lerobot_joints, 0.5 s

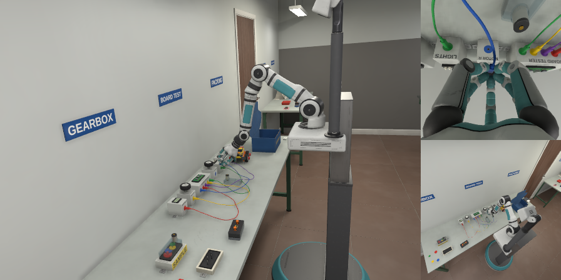R joints 7 48 119 -20 -28 -29, 636 -29 126, 64 8 -77, 54 66 52, 13, tips 0 -18 146, 17 -1 145, 7 11 143, -8 10 144, -11 -4 144. Torso joints 833. Base. Camera -59 1758 843, 38 -88 -28, -93 -37 -8
{"j1.pos": 6.8, "j2.pos": 48.3, "j3.pos": 118.8, "j4.pos": -19.8, "j5.pos": -27.6, "j6.pos": -29.0, "grip.pos": 8, "thumb_x.pos": 0.0, "thumb_y.pos": -17.6, "thumb_z.pos": 146.0, "index_x.pos": 17.2, "index_y.pos": -0.7, "index_z.pos": 145.3, "middle_x.pos": 7.5, "middle_y.pos": 10.8, "middle_z.pos": 143.5, "ring_x.pos": -7.5, "ring_y.pos": 10.1, "ring_z.pos": 143.9, "little_x.pos": -11.0, "little_y.pos": -3.9, "little_z.pos": 143.5, "t1.pos": 832.8, "forward.pos": 0.0, "left.pos": 0.0, "turn_left.pos": 0.0}

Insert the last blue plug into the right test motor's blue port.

{"j1.pos": 12.8, "j2.pos": 53.7, "j3.pos": 114.4, "j4.pos": -43.8, "j5.pos": -33.3, "j6.pos": -6.1, "grip.pos": 6, "thumb_x.pos": 0.0, "thumb_y.pos": -14.9, "thumb_z.pos": 144.8, "index_x.pos": 12.1, "index_y.pos": -3.5, "index_z.pos": 143.4, "middle_x.pos": 7.3, "middle_y.pos": 10.7, "middle_z.pos": 143.4, "ring_x.pos": -6.8, "ring_y.pos": 9.3, "ring_z.pos": 142.8, "little_x.pos": -11.0, "little_y.pos": -3.1, "little_z.pos": 143.4, "t1.pos": 832.8, "forward.pos": 0.0, "left.pos": 0.0, "turn_left.pos": 0.0}
